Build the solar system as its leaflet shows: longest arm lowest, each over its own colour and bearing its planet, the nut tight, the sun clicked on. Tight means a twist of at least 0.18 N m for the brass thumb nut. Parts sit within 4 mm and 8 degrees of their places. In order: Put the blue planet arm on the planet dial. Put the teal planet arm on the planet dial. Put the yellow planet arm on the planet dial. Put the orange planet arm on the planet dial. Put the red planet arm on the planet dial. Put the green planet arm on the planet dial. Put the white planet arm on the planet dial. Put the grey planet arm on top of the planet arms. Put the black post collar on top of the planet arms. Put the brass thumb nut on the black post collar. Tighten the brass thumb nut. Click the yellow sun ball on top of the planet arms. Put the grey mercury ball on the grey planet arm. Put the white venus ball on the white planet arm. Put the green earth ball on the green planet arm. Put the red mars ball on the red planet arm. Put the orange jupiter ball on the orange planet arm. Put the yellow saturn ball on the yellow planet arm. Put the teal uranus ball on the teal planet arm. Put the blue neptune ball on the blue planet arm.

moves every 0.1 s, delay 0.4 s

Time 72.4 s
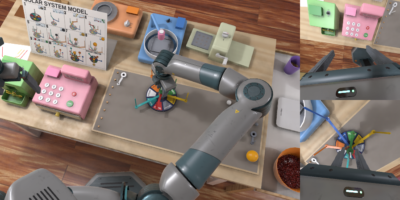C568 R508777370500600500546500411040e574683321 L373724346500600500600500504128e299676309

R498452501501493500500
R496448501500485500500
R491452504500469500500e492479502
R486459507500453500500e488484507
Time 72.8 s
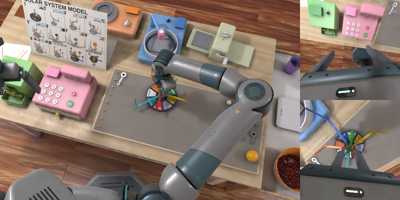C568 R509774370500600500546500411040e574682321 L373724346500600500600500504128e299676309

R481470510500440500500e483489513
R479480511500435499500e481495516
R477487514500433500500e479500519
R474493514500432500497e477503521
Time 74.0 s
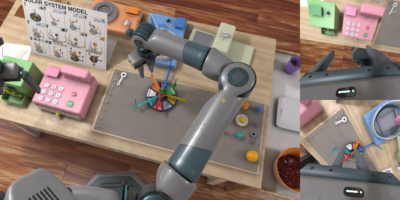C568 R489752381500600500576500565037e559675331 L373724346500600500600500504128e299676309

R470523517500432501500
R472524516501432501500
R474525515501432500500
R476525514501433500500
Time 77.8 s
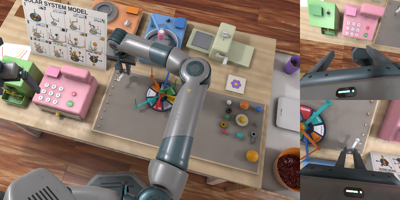C568 R466776395500600501404500528026e536695347 L372724346500600500600500504128e299676309

R560476461499548500500e553488458
R554484465498547500500e545493461
R541494473498538500500
R528501482499527500500
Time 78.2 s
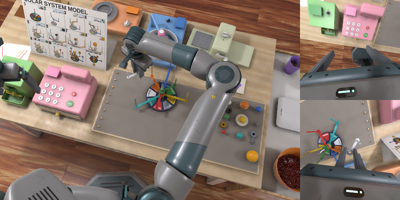C568 R484760384500600501431499573026e555684336 L373724346500600500600500504128e299676309

R514503490499515500500
hold
R501500498
hold
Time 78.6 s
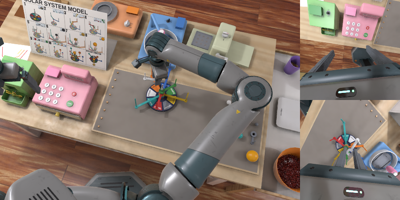C568 R503754372500600500478500598026e572681322 L373724346500600500600500504128e299676309

hold
R500507499
R500515499501499500500
R500524499
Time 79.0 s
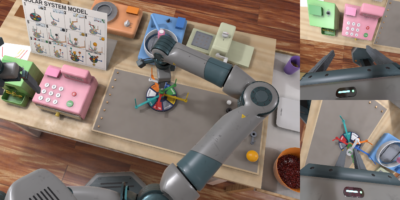C568 R507755369500600499492501600026e575682319 L373724346500600500600500504128e299676309

R501527499
R500527498
R500523499
R500517499
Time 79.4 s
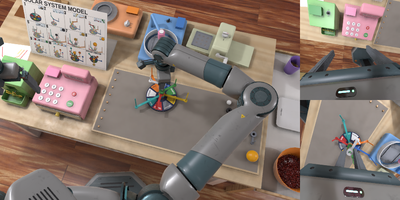C568 R507758369500600500491500600026e576683319 L373724346500600500600500504128e299676309

R500512499
R500512499e496502504
R500513499e496502504
R500512499e496503504
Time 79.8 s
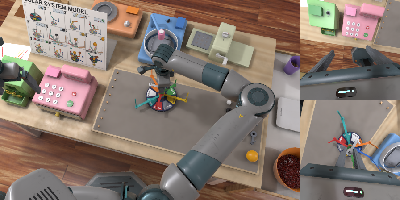C568 R507767369500600500491500600026e576687320 L373724346500600500600500504128e299676309

R500510499e498506503
hold
hold
R500500499500500500500
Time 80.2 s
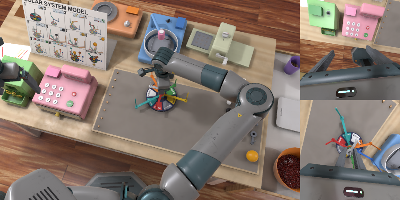C568 R507772369500600500491500600026e575689320 L373724346500600500600500504128e299676309

hold
hold
R500500499500500500514
hold
hold
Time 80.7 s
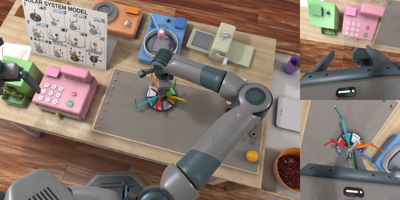C568 R507774369500600500491500600026e575690321 L373724346500600500600500504128e299676309

hold
hold
hold
R500484499
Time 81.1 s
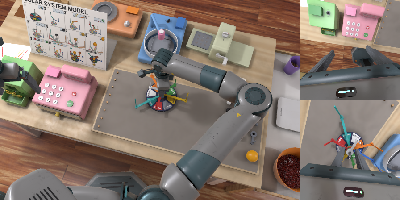C568 R507774369500600500491500600040e575690321 L373724346500600500600500504128e299676309

R501468498
R506450497500504500500
R513444493500510500500
R531448485500523500500
R549459477500534500504e531486458
R566475470500541500500
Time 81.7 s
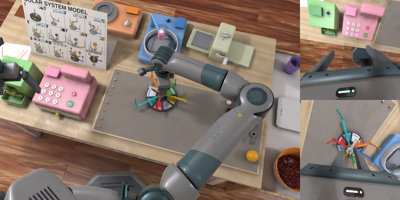C568 R507768369500600500491500600040e576688320 L373724346500600500600500504128e299676309

R575489466499543500500
R578501464499541500500
R579509464499538500500
R578514464499536499500
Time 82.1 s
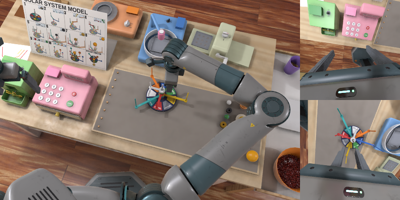C568 R518751364500600501519499598044e582682311 L373724346500600500600500504128e299676309

R578517465499534499500
R577520465499533499500
R577523465500533499500
R576525465500534499500
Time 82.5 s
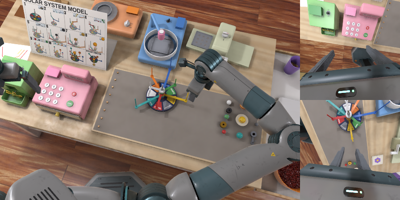C568 R545752353499600500562500578044e597687289 L373724346500600500600500504128e299676309

R575527466500535499500
R574528466500536499500e503520451 Le500501501
R573530466500538499500
R568531469500538499500
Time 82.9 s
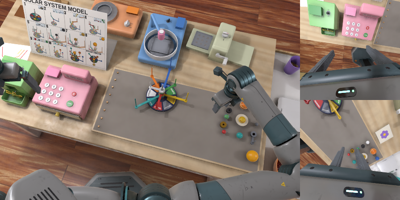C568 R572759341499600500588501548044e604696265 L373724346500600500600500504128e299677309

R561531472500537499500
R546527478500529499500
R532521485500519499500
R516512492500509499500
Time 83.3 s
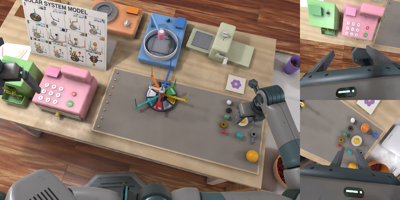C568 R597769330499600500600501506044e606703247 L373724346500600500600500504128e299677309

R506505496500504499500
R501500499
hold
hold
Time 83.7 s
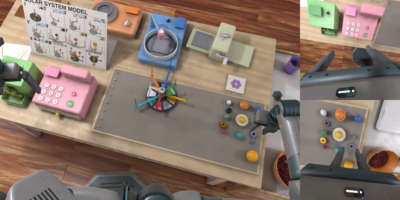C568 R613778323499600500597501474044e606706238 L373724346500600500600500504128e299677309

hold
hold
R498498500
hold
R498498500
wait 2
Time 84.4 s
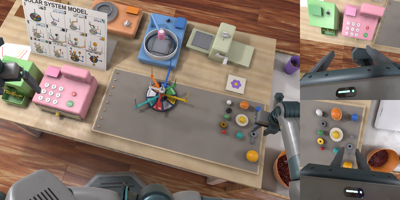C568 R614779323500600500596500472044e606706238 L373724346500600500600500504128e299677309

R499507499
R499517499500499500500e500502503
R499529499500498500500e500503504
R499534500
R499531500
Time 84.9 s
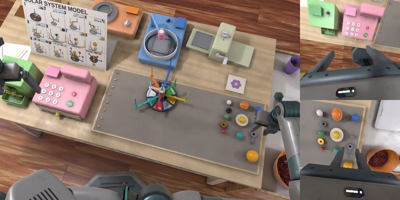C568 R614779323500600500596500472044e606706238 L373724346500600500600500504128e299677309

R499523499
R499512499
hold
hold
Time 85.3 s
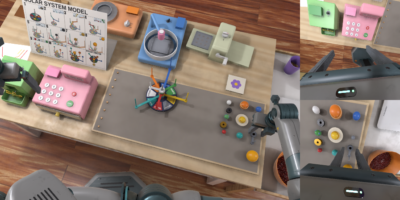C568 R613787323500600500596500473044e606707239 L373724346500600500600500504128e299677309

R500499499
hold
R500499499500500500460
R499499499500500500460
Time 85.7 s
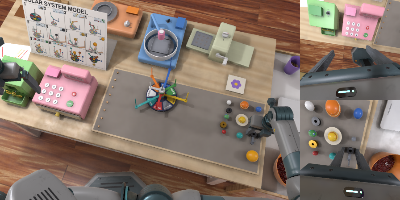C568 R613794323500600500596500474044e606706240 L373724346500600500600500504128e299677309

R499499499500500500460
hold
hold
hold
R499488500
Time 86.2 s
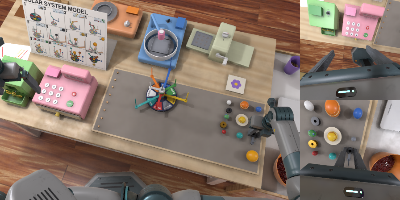C568 R614794323500600500596500474028e606706240 L373724346500600500600500504128e299677309

R496478501500499500500
R484468506500495500500
R468465513500491500500
R451463521500487499500
R440462526500485500500
R433462529500485500500
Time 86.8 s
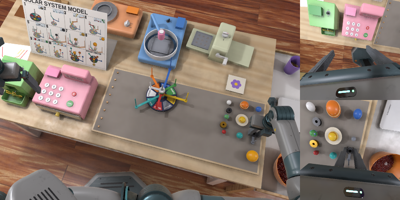C568 R613791323500600500596500474028e606706240 L373724346500600500600500504128e299677309

R430463529500486501500
R429465530500487501500
R429466530500487501500
R428468530500488501500e491477558 Le500500500
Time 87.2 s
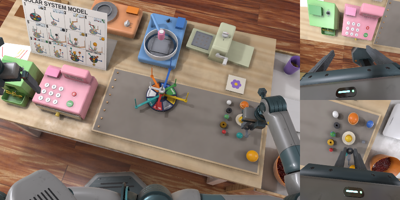C568 R600779329501600500599499486028e606704244 L373724346500600500600500504128e299677309

R428469530500488501500
R428470531500488500500
R427471531500488500500
R426474531500487500500e472471567
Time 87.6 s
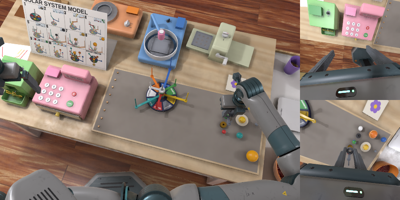C568 R576767340500600500600500503028e605699260 L373724346500600500600500504128e300677309

R426476531500487501500e467471566
R425479531500486501500e462472565
R425483531500485501500e457475564
R430492530501485501500
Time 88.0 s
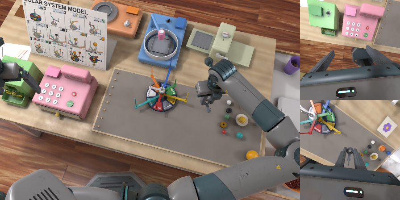C568 R552757351501600500599499517028e600690281 L373724346500600500600500504128e300676309

R438502527501486501500
R456511518501489501500
R474516510
R490513504
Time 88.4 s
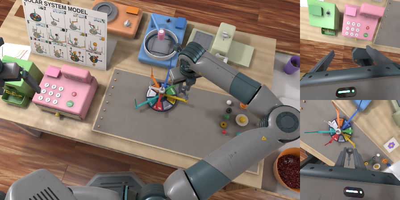C568 R526750362501600499594500533028e588680303 L373724346500600500600500504128e300676309

R497507501
hold
hold
hold
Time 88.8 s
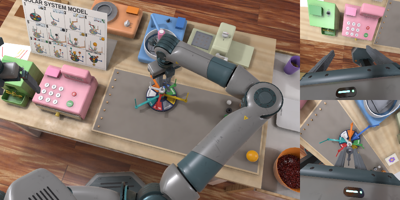C568 R509753369500600500589500546028e576678317 L373724346500600500600500504128e299676309

hold
hold
R501500498
hold
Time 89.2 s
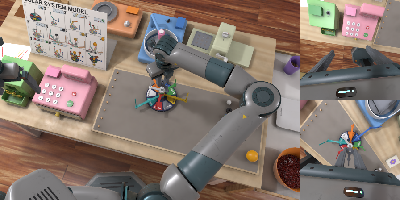C568 R508755370500600500589500546028e576679318 L373724346500600500600500504128e299676309

hold
hold
R500507499
R500516499
R500526499
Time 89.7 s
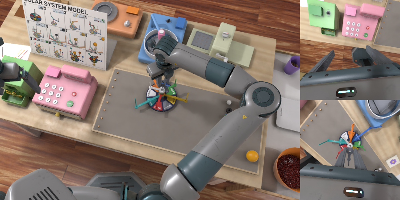C568 R508755370500600500589500546028e576680318 L373724346500600500600500504128e299676309

R500529499
R500527499
R500522499e498508504
R500516499
R500511499
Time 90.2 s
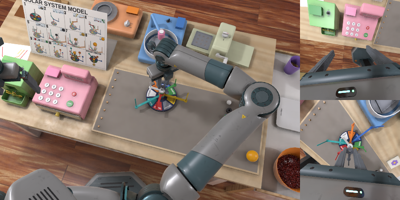C568 R508759370500600500589500546028e576682318 L373724346500600500600500504128e299676309

R500509499
R500507499
R500505499
hold
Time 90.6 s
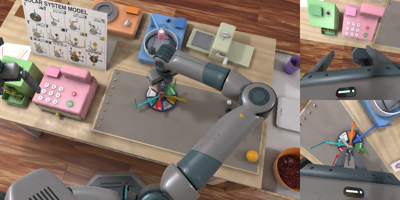C568 R508768370500600500589500546028e576685319 L373724346500600500600500504128e299676309

hold
R500500499500500500512
hold
hold
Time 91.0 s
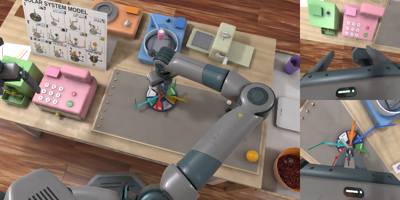C568 R508771370500600500589500546028e576686320 L373724346500600500600500504128e299676309

hold
hold
hold
R500484499
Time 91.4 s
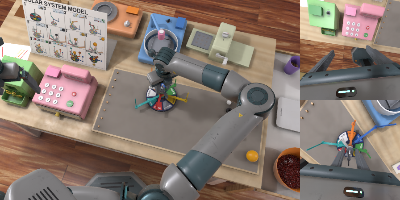C568 R508771369500600500589500546040e576687320 L373724346500600500600500504128e299676309

R503469499500501500500
R514451496500502500500
R528445492500504500500
R548451488500506500500e526485464
R564464485500508500500
R575481482499508499500
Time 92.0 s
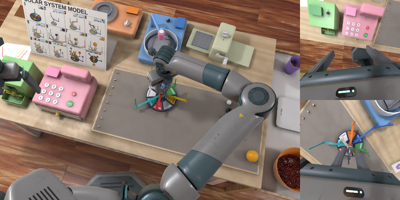C568 R508767370500600500589500546040e576685319 L373724346500600500600500504128e299676309

R580494481499508499500
R580506481499508499500
R580515482500508499500e527520450
R578522482500507499500e523520452
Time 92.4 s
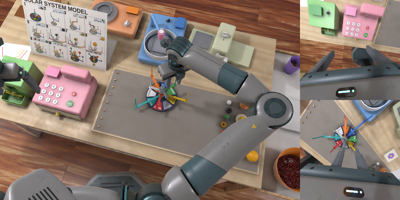C568 R522751367499600501592500540040e585680308 L373724346500600500600500504128e299676309

R576527482500507499500
R573533483500507499500
R569539484500507499500
R560545486500507499500
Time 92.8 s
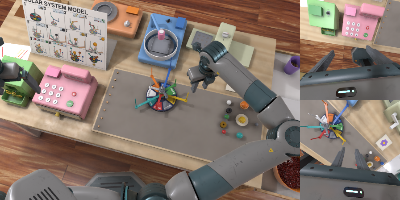C568 R549751361499600500595501531040e596686289 L373724346500600500600500504128e299676309

R549547488500506499500
R532541491
R517531495501502499500
R506517498501501499500
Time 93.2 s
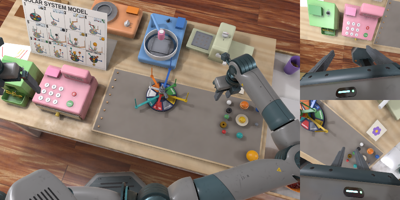C568 R575762355499600500597501523040e602694274 L373724346500600500600500504128e299676309

hold
hold
R499499499
hold
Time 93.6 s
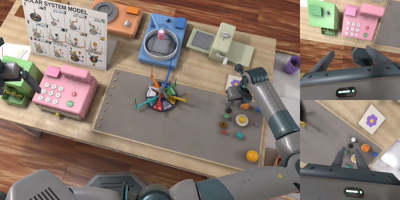C568 R588776352499600499598501518040e604698269 L373724346500600500600500504128e299676309

hold
hold
hold
R498498499
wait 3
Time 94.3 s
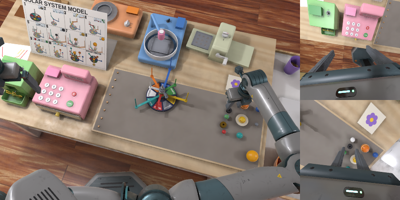C568 R589779352500600500598500518040e604698269 L373724346500600500600500504128e299676309

R499507499
R499517499
R500529499
R500534500
R500531499
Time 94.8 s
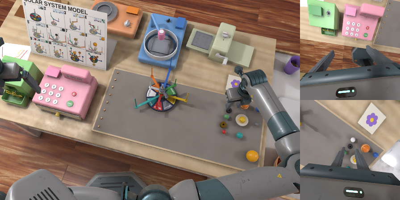C568 R589779352500600500598500518040e604698269 L373724346500600500600500504128e299676309

R499523499e499501508
R499513499e499499506
hold
hold
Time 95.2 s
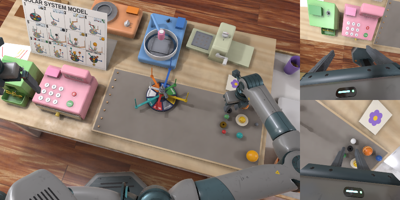C568 R589789352500600500598500517040e603699271 L373724346500600500600500504128e299676309

hold
hold
R499498499500500500460
hold
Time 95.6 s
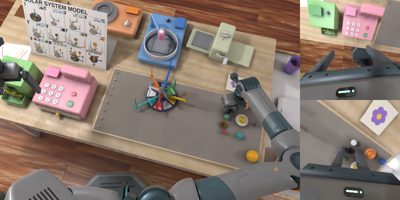C568 R589794352500600500598500518040e603699272 L373724346500600500600500504128e299676309

hold
hold
hold
hold
R499485499
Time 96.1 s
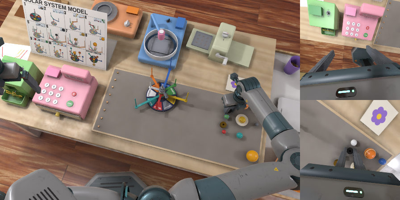C568 R589794352500600500598500518024e603699272 L373724346500600500600500504128e299676309

R498470500
R490450501
R479439504
R463436507500499500500
R450441510499498500500e493483522
R439450512
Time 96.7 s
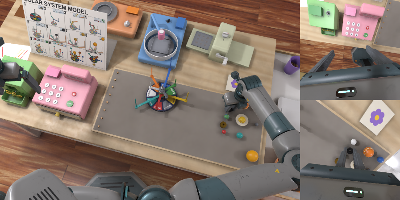C568 R589788352500600500598500518024e603699271 L373724346500600500600500504128e299676309

R433458513499498500500
R428466514
R425473515500498501500
R423479515e475476551
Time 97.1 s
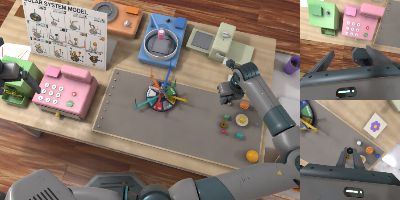C568 R576768355500600501598500519023e603696272 L373724346500600500600500504128e299676309

R423483516500498501500
R422487516
R423490516500498501500
R427496515
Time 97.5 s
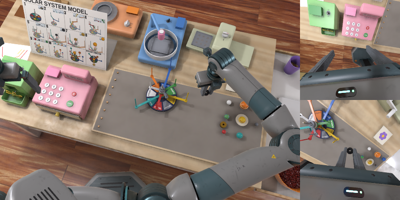C568 R552757360501600500598499521023e598689286 L373724346500600500600500504128e300676309

R435500513500498501500
R450504509e470493535
R466506506
R483505503
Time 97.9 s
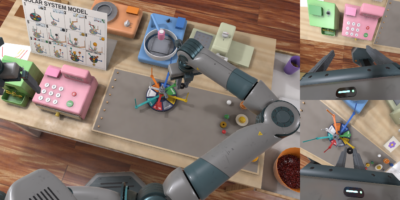C568 R526753366500600500597500522023e587681304 L373724346500600500600500504128e300676309

R493503500
hold
hold
hold
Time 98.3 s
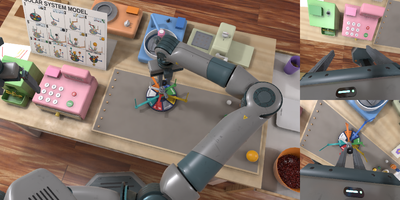C568 R509754370500600499597500524023e577679317 L373724346500600500600500504128e299676309

hold
hold
R501499499
hold
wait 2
